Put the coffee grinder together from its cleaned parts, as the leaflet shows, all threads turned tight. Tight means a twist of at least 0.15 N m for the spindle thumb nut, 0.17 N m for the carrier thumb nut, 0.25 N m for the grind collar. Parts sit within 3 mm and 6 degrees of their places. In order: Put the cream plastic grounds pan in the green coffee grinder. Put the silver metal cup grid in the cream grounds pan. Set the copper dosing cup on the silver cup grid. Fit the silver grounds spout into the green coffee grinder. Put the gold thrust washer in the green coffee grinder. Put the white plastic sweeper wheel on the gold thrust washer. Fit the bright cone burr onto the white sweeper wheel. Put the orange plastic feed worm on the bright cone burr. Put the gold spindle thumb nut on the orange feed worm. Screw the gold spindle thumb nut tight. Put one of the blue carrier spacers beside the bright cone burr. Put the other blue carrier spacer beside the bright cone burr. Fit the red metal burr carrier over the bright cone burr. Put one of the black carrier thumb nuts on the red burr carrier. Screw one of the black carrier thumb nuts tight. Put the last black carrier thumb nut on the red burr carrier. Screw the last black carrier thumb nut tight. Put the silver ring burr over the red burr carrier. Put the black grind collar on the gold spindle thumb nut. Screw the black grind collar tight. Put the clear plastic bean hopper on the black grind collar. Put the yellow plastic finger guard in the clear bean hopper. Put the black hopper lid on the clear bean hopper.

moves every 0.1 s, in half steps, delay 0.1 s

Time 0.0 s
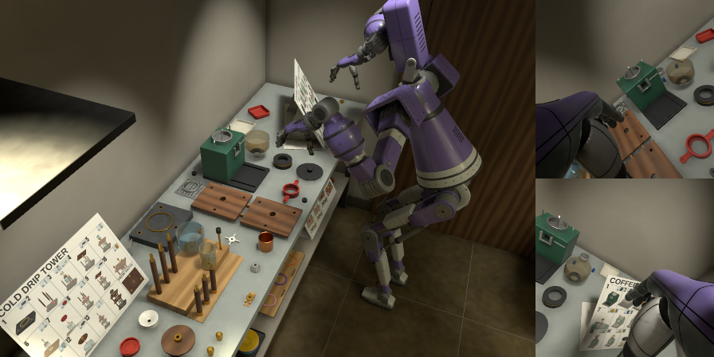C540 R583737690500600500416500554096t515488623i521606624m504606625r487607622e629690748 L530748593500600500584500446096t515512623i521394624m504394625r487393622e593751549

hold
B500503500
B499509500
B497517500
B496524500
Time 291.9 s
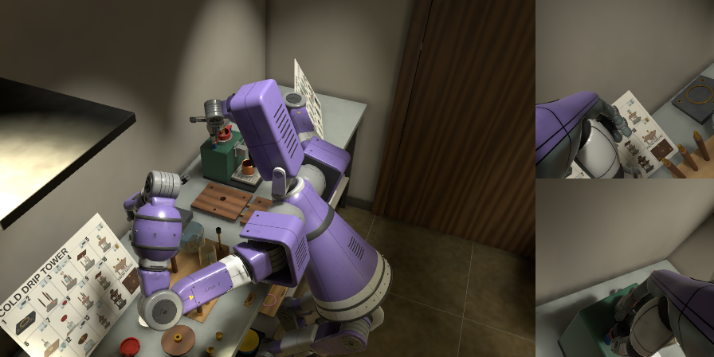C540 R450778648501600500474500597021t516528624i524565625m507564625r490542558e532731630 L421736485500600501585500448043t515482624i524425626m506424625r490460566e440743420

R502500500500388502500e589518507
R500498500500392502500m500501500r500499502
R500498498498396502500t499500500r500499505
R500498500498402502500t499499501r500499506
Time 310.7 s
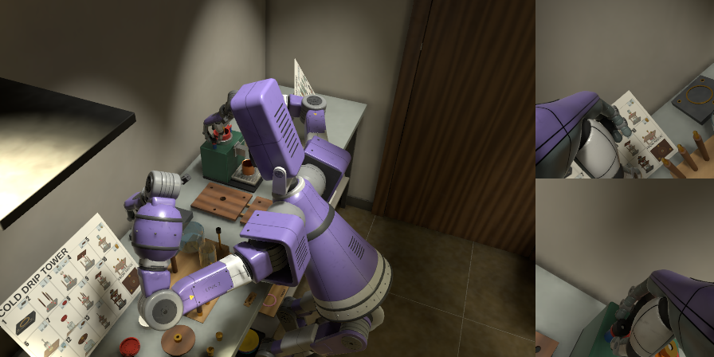C540 R450779648502600500405501532023t515529623i525566625m506566625r490541558e546735631 L421736485500600500585500448043t515482624i524425626m506424625r490460566e440743421

R498498500498410502500t500499501
R498498500498408504500t500499501r500500505
R498498500500408502500r500500503
R500500500500400500500
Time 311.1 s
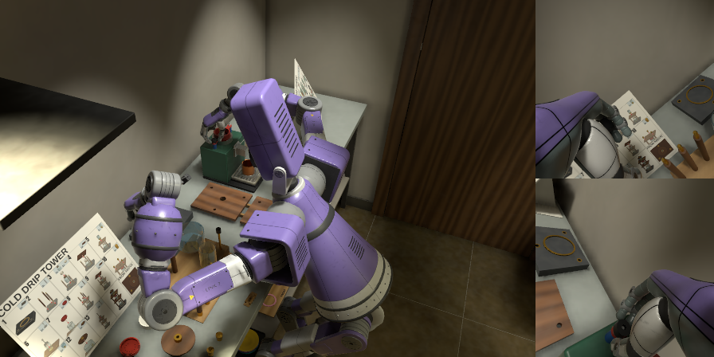C540 R450779648500600501410501456024t515527624i524566625m506566625r490540565e539736632 L421736485500600500585500448043t515482624i524425626m506424625r490460566e440743421

R500500500500398500500r500500501
R498500498498434502500r500500501
R498500498500478500500
hold
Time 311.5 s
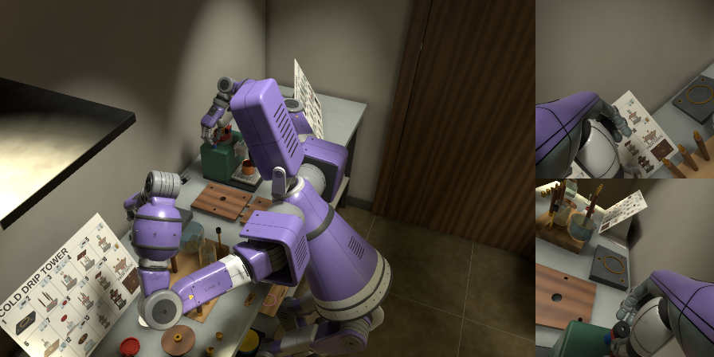C540 R450779648499600499434499425024t515527624i524566625m506566625r490540566e524737629 L421736485500600500585500448043t515482624i524425626m506424625r490460566e440743421

hold
R500502504t500503500i500498500m500498500
R502500504t500505500i500496500m500496500
Rt500505500
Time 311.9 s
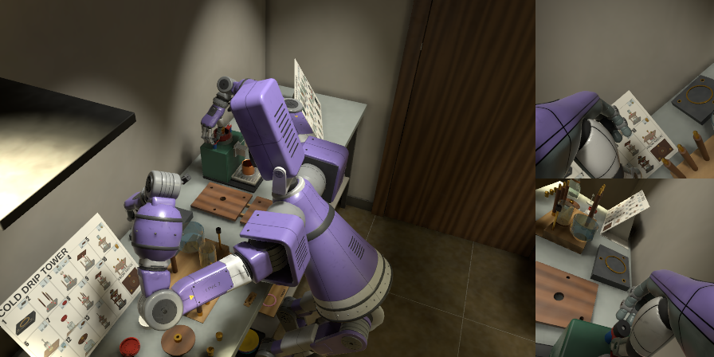C540 R450779648500600500434500425019t515530624i524564625m506564625r490540566e524737629 L421736485500600500585500448043t515482624i524425626m506424625r490460566e440743421

R502502502500508500500t500504500i500496500m500499500
R502502502500548500500t500503499i499499500e559496513
R502502500500588500500t501515495i499493498m500493497r500500498
R504502500500602500500t503526489i498487495m500488495r500500497
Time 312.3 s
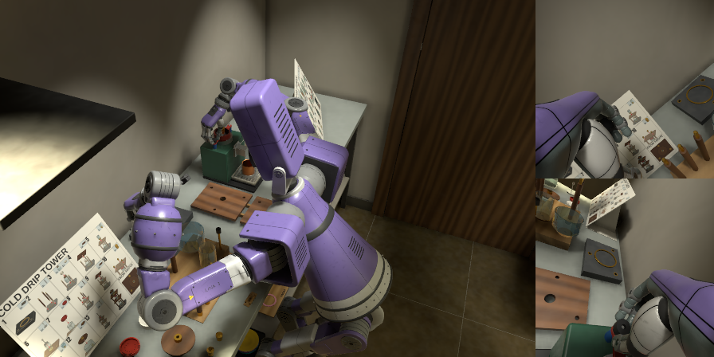C540 R450779648501600501413501451015t515534624i524564626m506564625r490540566e535736631 L421736484500600500585500448043t515482624i524425626m506424625r490460566e440743421

R502500500500598502500t504529487i497483493m499485493
R500500498500594502500t505528487i497482493m499484493r500500497
R500500498500592502500r500500497
R498498500500594502500i497483494e510490497
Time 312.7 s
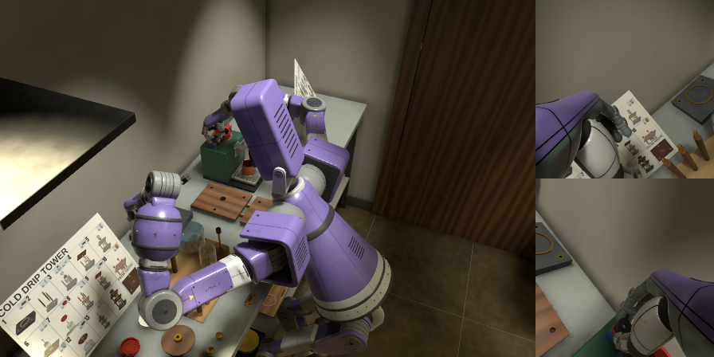C540 R450779648501600500402501520012t515535623i525563625m505562624r490540562e547736631 L421736484500600500585500448043t515482624i524425626m506424625r490460566e440743421

R498500500500596502500t504527488m500486494r500500497
R498500500500598502500t504526489i496484495m500487495
R498500502500600500500t503525490i497485495m500489495r500501497e446484498 Le500498500
R498500502500606500500t503523490i498486495
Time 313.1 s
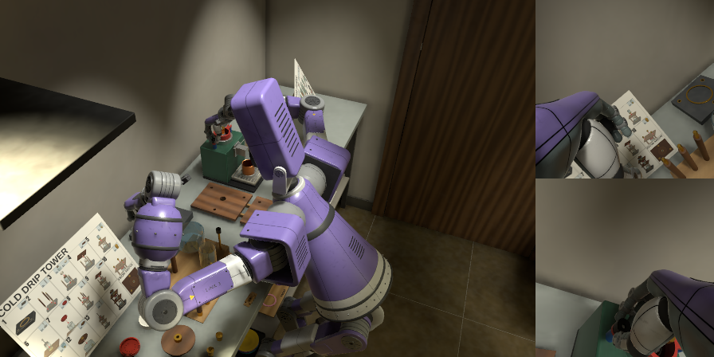C540 R450779647500600500441500580012t515534624i524562625m506561624r490540559e541733631 L421736484500600500585500448043t515482624i524425626m506424625r490460566e440743420

R498500502500610500500t503521491i498488495m500491496r500501498
R498500502500606500500t502517494i498491497m500493497e408484484
R498500504500570498500t501507498i499497499m500498499r500500501
R500500506t500501500i500501500m500501500
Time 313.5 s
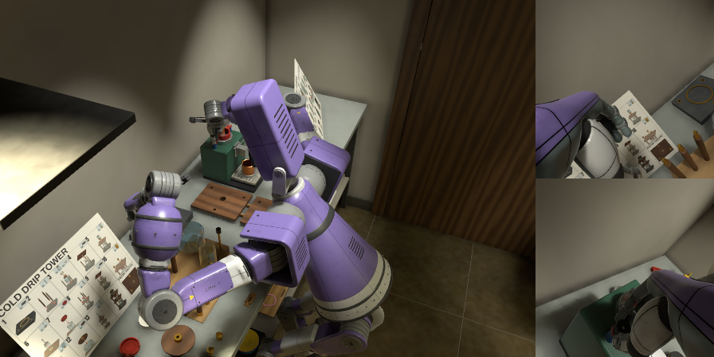C540 R450779648499600500506500600014t514533624i524562625m506561624r490541557e524730629 L421736484500600500585500448043t515482624i524425626m506424625r490460566e440743420

Rt501500500i500502500m500502500
R502500504500498500500t501500499i500503500m500503500
R500502502500476500500t501500499i500504500m500503500
R500502502500452498500t501500499i500504500m500504500
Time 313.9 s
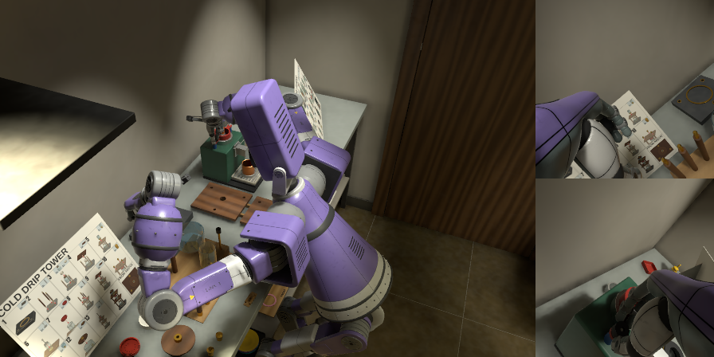C540 R450779648500600501501499600020t515529624i524564625m506563624r490541558e525731629 L421736485500600500585500448043t515482624i524425626m506424625r490460566e440743420

R500502502498440498500i500502501m500504501
R502502500498440500500t499500500i500499500m500501501r500499508e553502508
R502502498498460500500t499500500i500496500m500498501
R502500496i500495500m500496501
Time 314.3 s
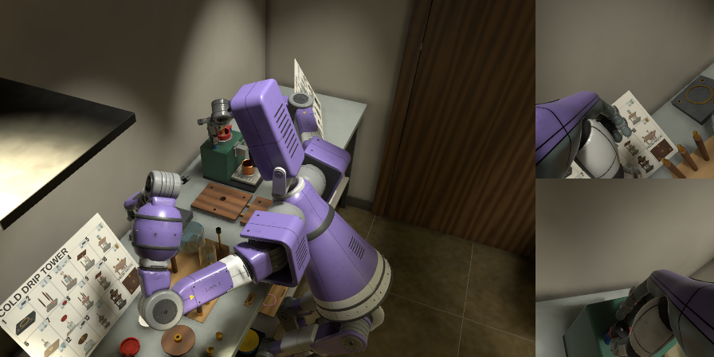C540 R450779648500600500464500593022t515528624i524565625m506565625r490540564e535731631 L421736485500600500585500448043t515482624i524425626m506424625r490460566e440743420

Rt500499500m500496500
R500500500500504500500t500500501i500501500m501500500
R500502500500524500500t501508499i499497499m500498499r500500499
R500502500500548500500t502519495i499492497m500493497r500500497
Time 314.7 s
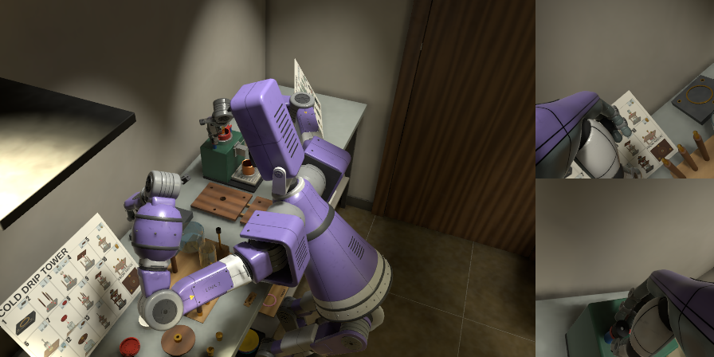C540 R450779648500600500470500596019t515529624i524564625m506563625r490540566e533731631 L421736485500600500585500448043t515482624i524425626m506424625r490460566e440743420

R498500498500558500500t503529488i498486495m499487494
R498500500500558500500t502521492i498490496m500492496
R498498502500538500500t502506498i499497499m500498499r500500501
R498498504t502497501i500501501m500503501r500500502
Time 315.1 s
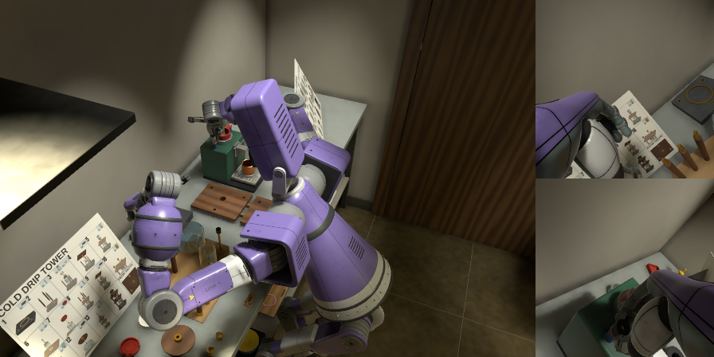C540 R450779648500600500508500600013t512532623i524562625m506560624r490540563e524731629 L421736484500600500585500448043t515482624i524425626m506424625r490460566e440743420

Rt503497501i500503501m500503501
R500500504500494500500t503497501m500504501
R498500502500460500500i500503500m500504501
R498502502500422500500e571506514
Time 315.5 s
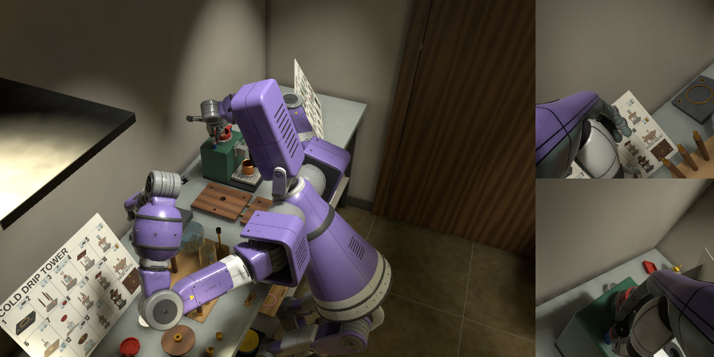C540 R450779648500600500497500600021t515528625i524565626m506562624r490540565e526731629 L421736484500600500585500448043t515482624i524425626m506424625r490460566e440743420

R502502502500400500500m500503500 Le497502506
R502500500498394500500t500500499
R502500498498396500500m500501500e572512502
R500500500500396502500
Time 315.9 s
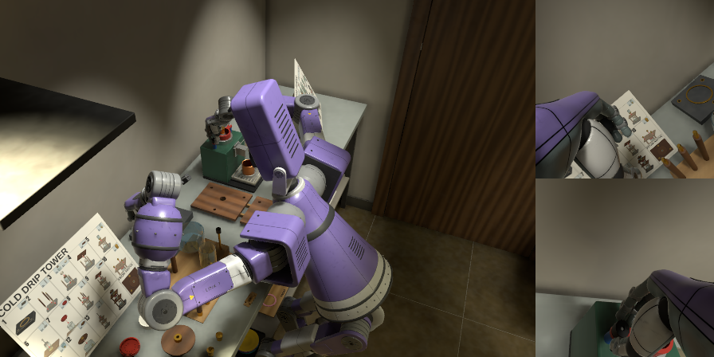C540 R450779648501600500422501563023t516528624i524566625m506565624r490540565e543734631 L421736485500600500585500448043t515482624i524425626m506424625r490460566e440743421

R500500500500400502500m500501501
R500500500498406502500t499500501r500500501
R500498502498408502500
R500498502500410502500i500501500m500501500
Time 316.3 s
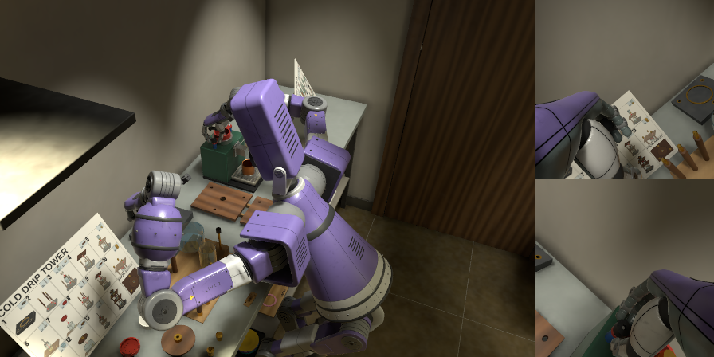C540 R450779648501600500400501507023t515527624i524566625m506566625r490540566e546736632 L421736485500600500585500448043t515482624i524425626m506424625r490460566e440743421

R500500500500408500500
R498500500500404500500e426496498
R498500500498400500500
R498498500500404500500t500499500
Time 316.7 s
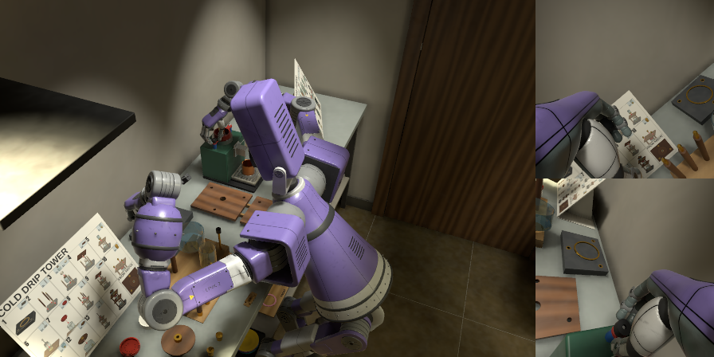C540 R450779648500600500420500440024t515528625i524567625m506567625r490540566e531736631 L421736485500600500585500448043t515482624i524425626m506424625r490460566e440743421

R500502498500412500500
R500502498500448500500
hold
R502502502502498498500
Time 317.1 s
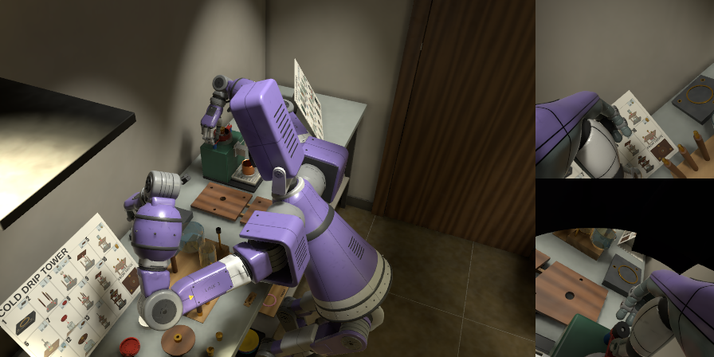C540 R450779648499600500451499413024t515527625i524567625m506567625r490540566e515736627 L421736484500600500585500448043t515482624i524425626m506424625r490460566e440743421

hold
R500502502t500504500i500497500m500497500
R500502504t500506500i500495500m500495500
R502502504i500495500
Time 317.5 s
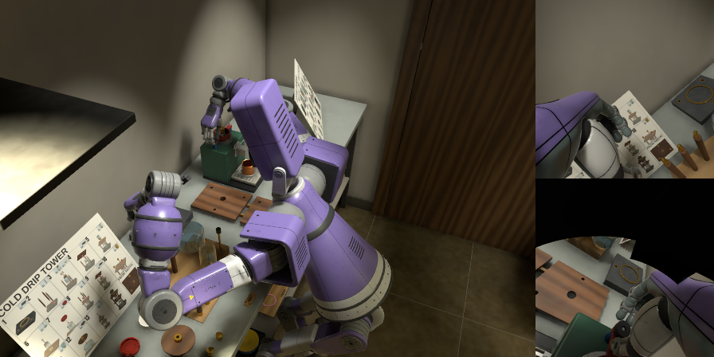C540 R450779648500600500451500413019t515530625i524564626m506564626r490540566e515736626 L421736485500600500585500448043t515482624i524425626m506424625r490460566e440743421

R502502502500502500500t500506500m501500500
Rt501507498i499496499m500496499
Rt502519493i498490497m500490496r500500497
R500504502500506500500t504529487i497484494m499483493
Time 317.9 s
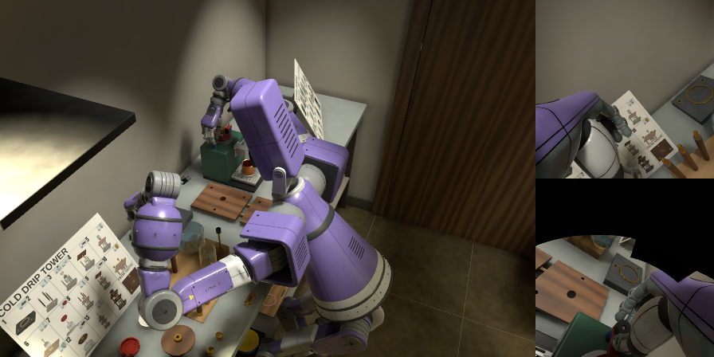C540 R450779648500600500450500413014t515534624i524563626m506564626r490540565e515736627 L421736484500600500585500448043t515482624i524425626m506424625r490460566e440743421

R500502502500524500500t504530486i497483494m499483492r500500497
R500502500500542500500t503530486i497482493m499482492r500500497
R500500500500552500500r500500497e576496518
R500500502500554500500
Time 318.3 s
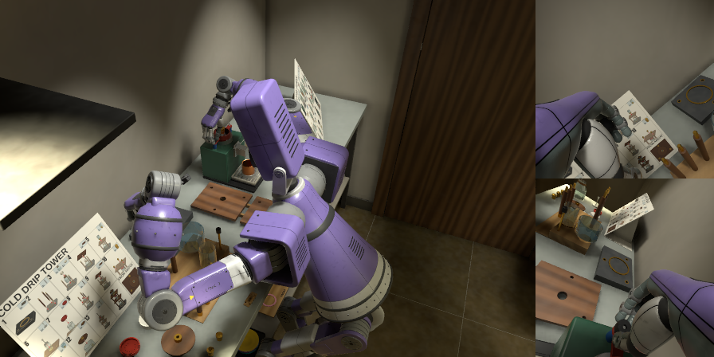C540 R450779648500600500430500429012t515535624i523562625m506563625r490540561e526736630 L421736485500600500585500448043t515482624i524425626m506424625r490460566e440743421

R500502502500554502500r500500497
R500500502500548502500
R500500502500528502500
R500500502500510500500r500501498
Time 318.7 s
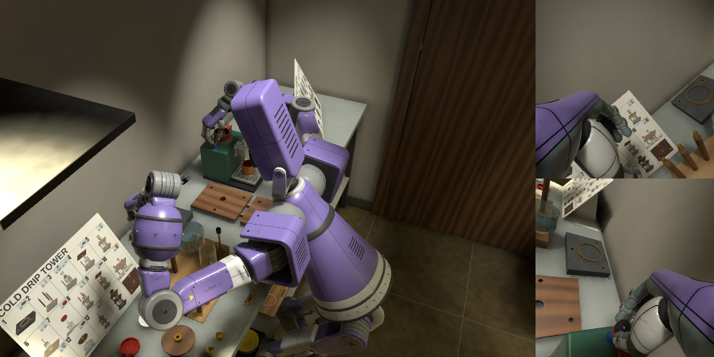C540 R450779648500600500411500454012t515535624i523562625m506563625r490540558e537736631 L421736484500600500585500448043t515482624i524425626m506424625r490460566e440743421

hold
hold
R500500502500528500500t503529487i498483494r500501499
R500502502500554500500
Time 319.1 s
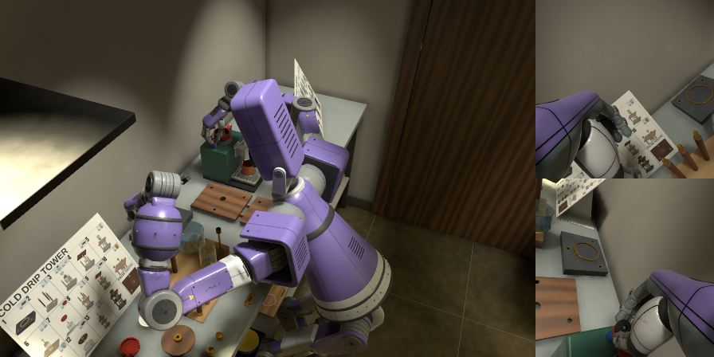C540 R450779648500600500407500462012t515535624i524562625m506562625r490541557e539736632 L421736484500600500585500448043t515482624i524425626m506424625r490460566e440743421

R500502502500566502500
R500502502500566500500t503528487i496485494m500484492r500501499
R500500502500566500500t504527488i496486495m499484493e528490498 Le500500500
R500500502500562500500t504526489i496487495m499485493
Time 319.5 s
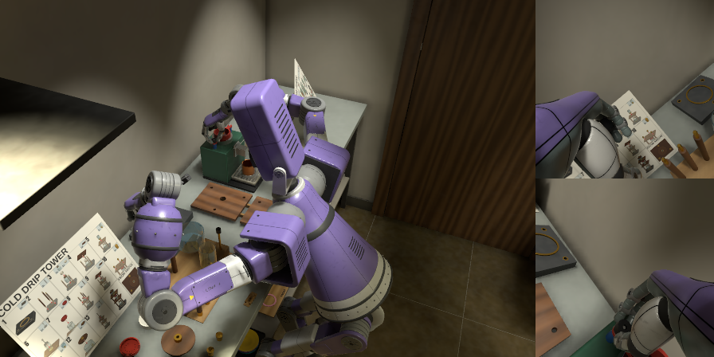C540 R450779647500600500400500510012t513534624i524561625m507563625r490543556e546735631 L421736484500600500585500448043t515482624i524425626m506424625r490460566e440743421

R500500504500538502500t506526489
R500500504502514502500
R500500504502504500500t508527489i498486495
hold
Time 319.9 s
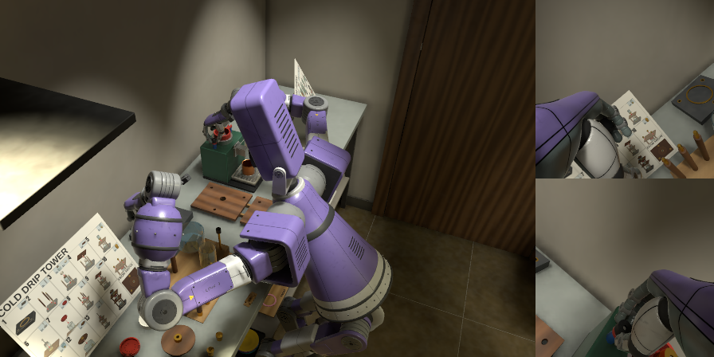C540 R450779647499600500404499527012t512534624i524561625m506563625r490543556e548735631 L421736484500600500585500448043t515482624i524425626m506424625r490460566e440743421

hold
R500500504500516500500
R500500504500532500500
R500500504500536500500
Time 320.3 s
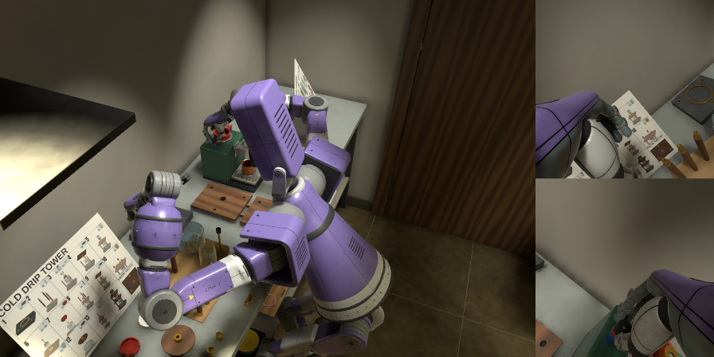C540 R450779647499600500407499537012t513534624i525561625m506562625r490543556e548735631 L421736484500600500585500448043t515482624i524425626m506424625r490460566e440743421

R500500504500534500500
R500500504500524500500t509526489
hold
hold
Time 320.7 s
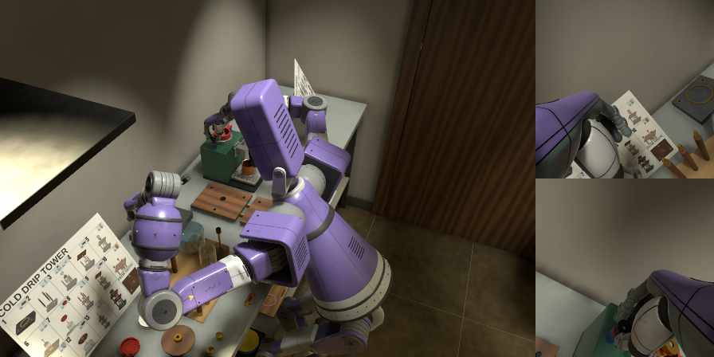C540 R450779647499600500415499552012t513534624i525560625m506562625r490543556e547735631 L421736484500600500585500448043t515482624i524425626m506424625r490460566e440743421

R502500504502516498500
R502500502502532498500
R500500502500538500500
R500500504500536500500
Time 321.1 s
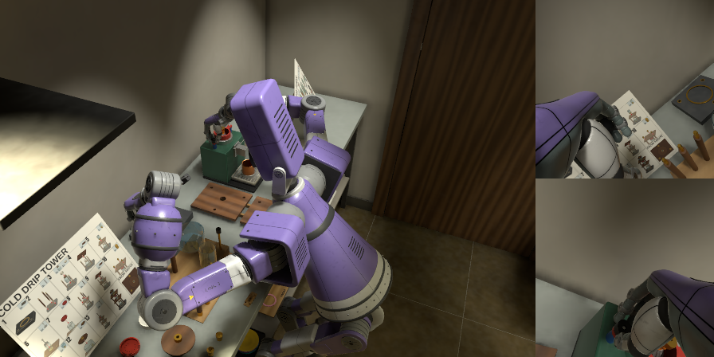C540 R450779647499600500425500567012t512534624i525560625m506562625r490543556e545734631 L421736484500600500585500448043t515482624i524425626m506424625r490460566e440743421

R502500504500522500500t510526489
hold
hold
R502500502500518498500t512526489m500486494
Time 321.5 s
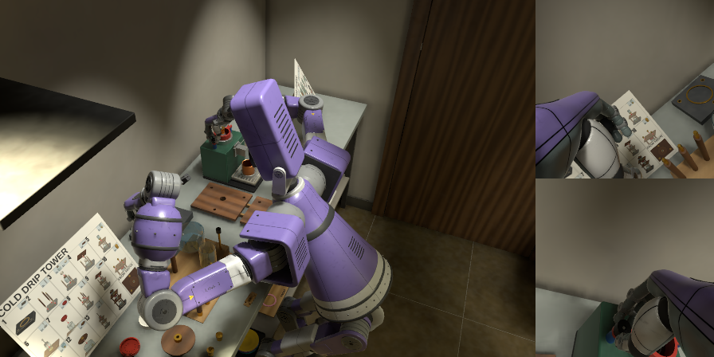C540 R450779647499600500433500574011t512535624i525560625m506562625r490543556e543734631 L421736484500600500585500448043t515482624i524425626m506424625r490460566e440743421

R500500502500534498500e478488498
R500500502502538498500t513525490
R500500502502536500500m499487494
R500500502500522500500
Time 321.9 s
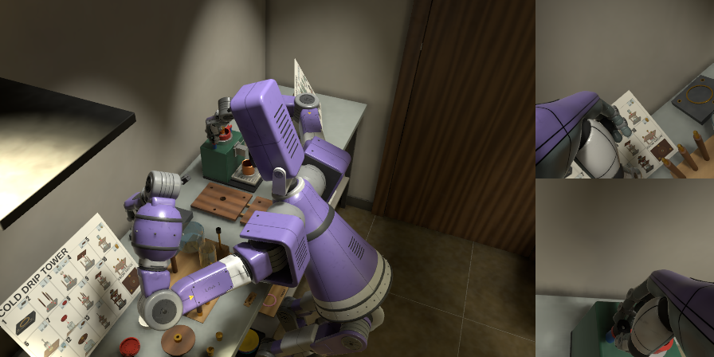C540 R450779647499600500454499589011t512534624i525560625m506562625r490543556e538732631 L421736484500600500585500448043t515482624i524425626m506424625r490460566e440743421

Rt514525490
hold
hold
R500500504t508513496i498493498m500494498
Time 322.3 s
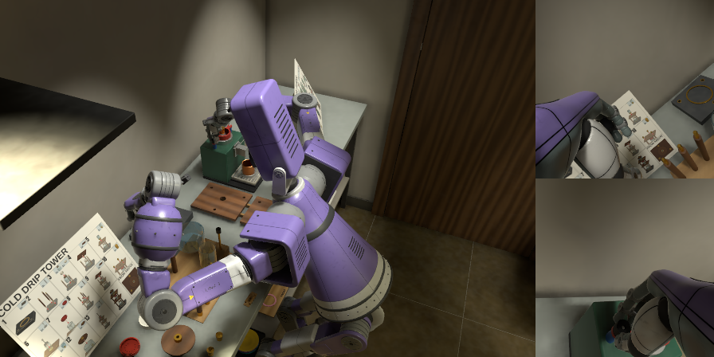C540 R450779647500600500455500589012t512534624i526560625m505561625r490543556e537732631 L421736484500600500585500448043t515482624i524425626m506424625r490460566e440743421

Rt499500500i500499500m500500501
R498500504t500499500i500501500m500501500
R498502504t500499500i500502500m500502500
R500502502500498500500t501499500i500503500m500503500
R500500500500492500500i500503500m500504500
R500502500500462500500t503496500i499504500m500504500r500499504
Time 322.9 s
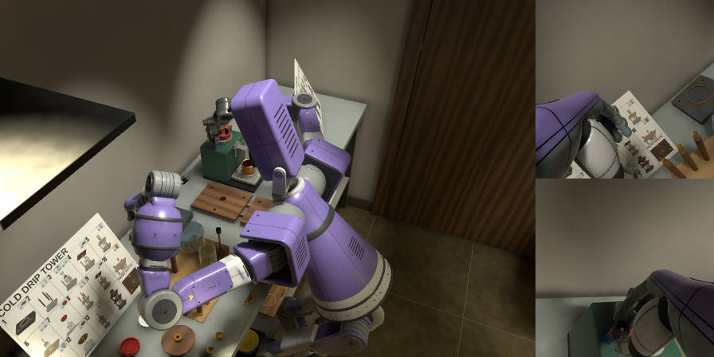C540 R450779648500600500453500588018t511530624i526563625m505564625r490543556e538732631 L421736485500600500585500448043t515482624i524425626m506424625r490460566e440743421

R500502500500430500500t504496500m501502500r500499505
R500500500500416500500t504496500i498502500r500499506
R500500500500412500500t502499500i499501500m501502501r500499506e532504497
R500500500500412500500m500501500r500499505
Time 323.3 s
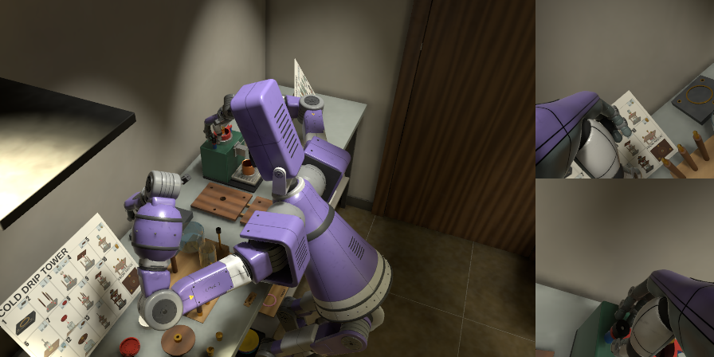C540 R450779648501600500413501548025t515526624i524566625m506566625r490541562e546734631 L421736485500600500585500448043t515482624i524425626m506424625r490460566e440743421

R498498500498418502500t500501500r500499504
R498498502498450502500
R498498502500480502500
hold
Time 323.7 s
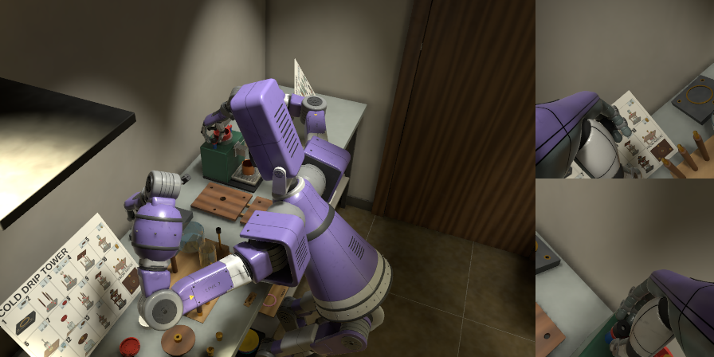C540 R450779648500600500401500511025t515527624i524566625m506567625r490540566e546735631 L421736485500600500585500448043t515482624i524425626m506424625r490460566e440743421

hold
hold
hold
R504500498t500505500i500495500m500496500
R506500498500502500500
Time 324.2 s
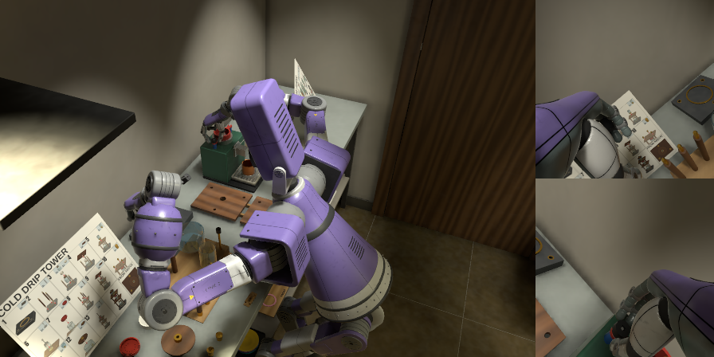C540 R450779648500600500401500511021t515529624i524564626m506565625r490540566e547735631 L421736485500600500585500448043t515482624i524425626m506424625r490460566e440743421

Rt500505500i500495500m500496500
Rt500505500i499499500m500495500
Rt500501500i499497499m500499500
R502500500500504500500t501512496i498491497m500495497r500500499
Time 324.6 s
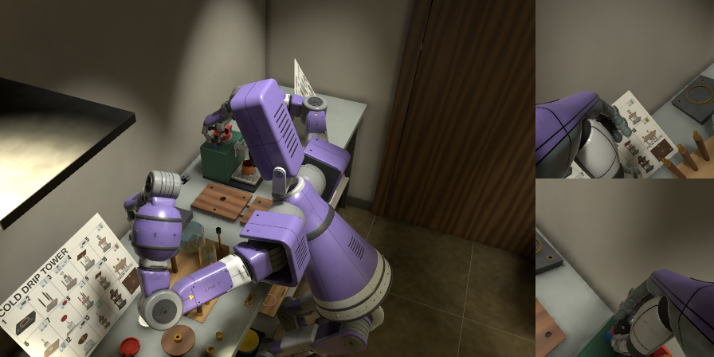C540 R450779648500600500401500512016t515532625i524564626m506563626r490540566e547735631 L421736485500600500585500448043t515482624i524425626m506424625r490460566e440743421

R502500500500514500500t502523490i498485495m500490494r500500497
R500500500500526500500t502524490m500488494
R500500500500530500500t502524490i498485495r500500497
R500498500500530500500r500500497
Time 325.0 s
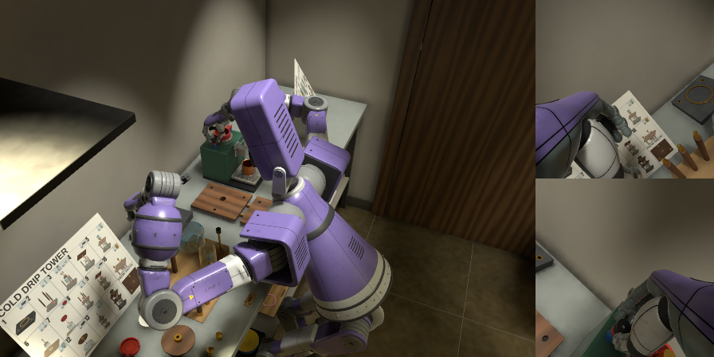C540 R450779648500600500404500527013t514534624i525562625m507562624r490540563e548735631 L421736485500600500585500448043t515482624i524425626m506424625r490460566e440743421

R500498500500532500500t504523490
R500500500500532500500t505520492i497489496m499490496r500500497
R502500500500532500500
R502498502500532500500t508523491i497488496m498487495r500501497
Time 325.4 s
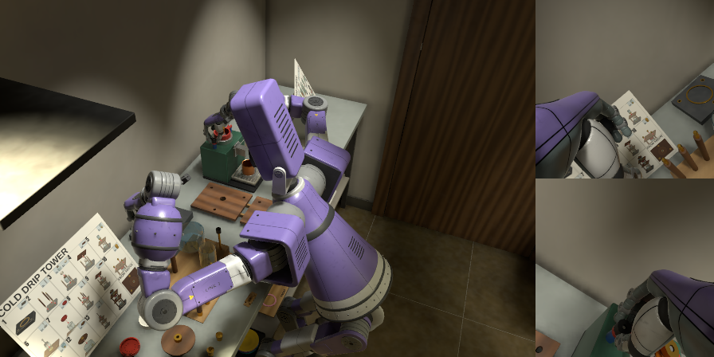C540 R450779647500600500413500549012t511534623i525561625m507563625r490541560e547735631 L421736484500600500585500448043t515482624i524425626m506424625r490460566e440743421

R500498502500532500500t509526489i497486495m498485494r500501497
R500498502500532500500t511529487i496485494m499484493e488490499
R502500502500532498500r500501498
R502500502500532498500t514530486m500483492
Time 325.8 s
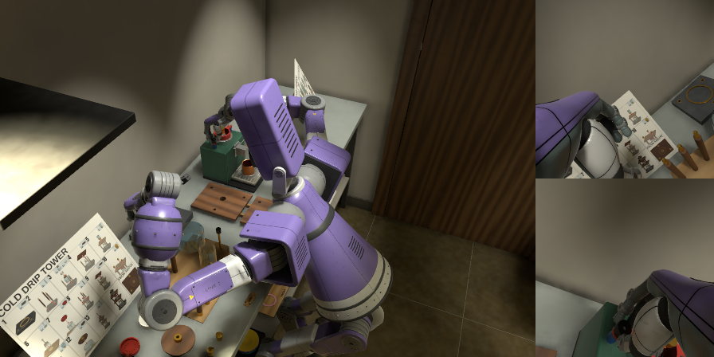C540 R450779647499600500426499568012t509535623i524559625m506563625r490542557e544734631 L421736484500600500585500448043t515482624i524425626m506424625r490460566e440743421

R502500502500532498500r499501499
R504500502500532500500
R504500502500522498500t518530486r500501500
hold
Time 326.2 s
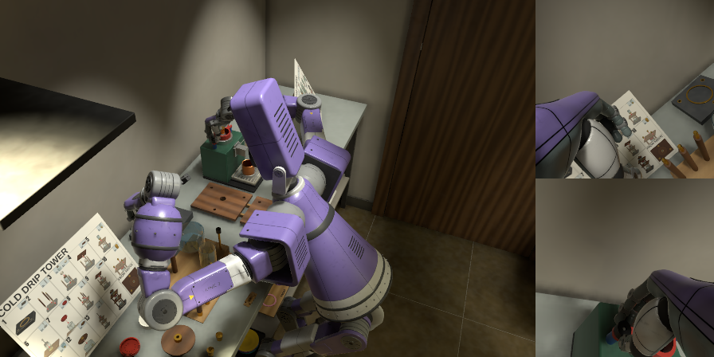C540 R450779647499600501441499581012t507535623i524559625m509564625r489543556e541733631 L421736485500600500585500448043t515482624i524425626m506424625r490460566e440743421

Rt520529487i497487495m496482491
R504500502498502498500
Rt521528487i498488495
Rt513521492i498489496m500492496
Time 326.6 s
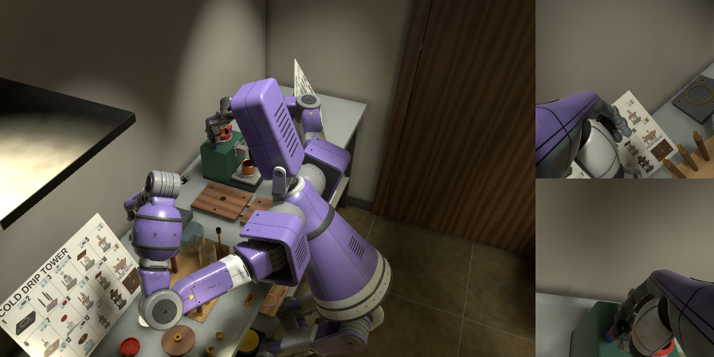C540 R450779648500600500441499581009t511535623i525562625m504556622r490543556e541733631 L421736485500600500585500448043t515482624i524425626m506424625r490460566e440743421

Rt503507498i499495498m501501500
Rt497499500i499499500m502505502
Rt497498500i499499500m501505502
R500500498t499497500i499500500m501505501
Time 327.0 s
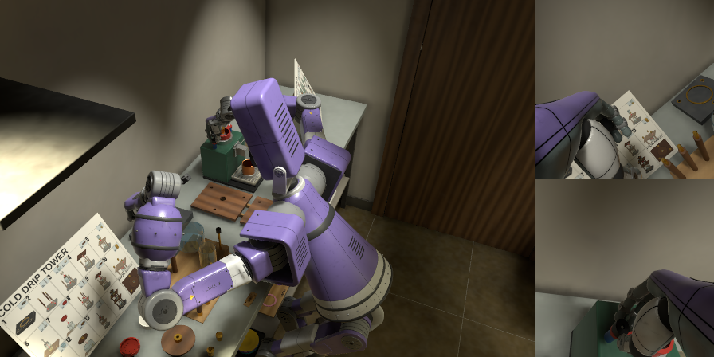C540 R450779648500600500442500581013t508533623i525563626m506561624r490543556e541733631 L421736485500600500585500448043t515482624i524425626m506424625r490460566e440743421

Rt500497500i499501500m501504501
Rt501493500i499505499m501507500r500499502
Rt504494500i499505499m500507500r500499505
Rt505495501i499505499m500505500r500497507
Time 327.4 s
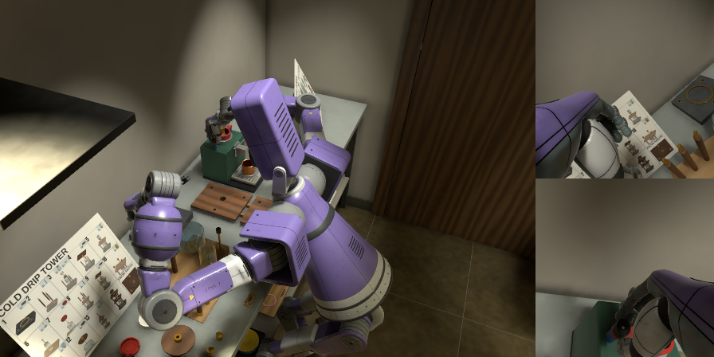C540 R450779647500600500442500581025t509528623i524567625m506568624r490542558e541733631 L421736485500600500585500448043t515482624i524425626m506424625r490460566e440743421

Rt505498501i500502500m500500501r500498507
R500498500i500500501
R500486500t502500501r500500503
R500470500
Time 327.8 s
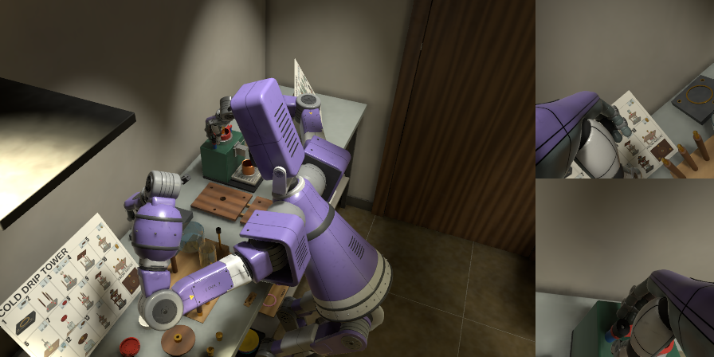C540 R450778647500600500442500581028t514525624i523569626m506568625r490540565e541733631 L421736485500600500585500448043t515482624i524425626m506424625r490460566e440743421

R500460500t501500500
R500458500r500500501e500484498
R500464500e500484498
R500472500e500488498
